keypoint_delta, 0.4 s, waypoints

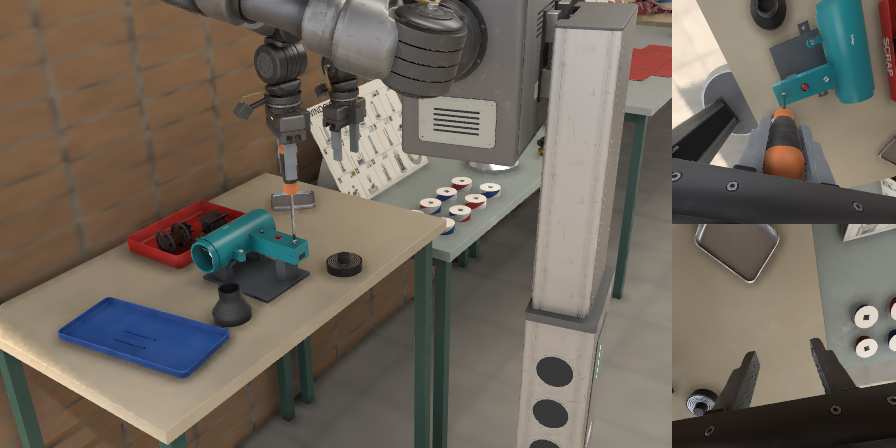R -4 640 1694, 0 100 -1, 60 0 80, 56. L -115 542 1348, -1 100 -2, -33 1 94, 29. Base. Camera 791, -2 44 90, 100 4 0

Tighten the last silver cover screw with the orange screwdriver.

R500500501499499498499500498 L501502499527500475471501535 B500500500
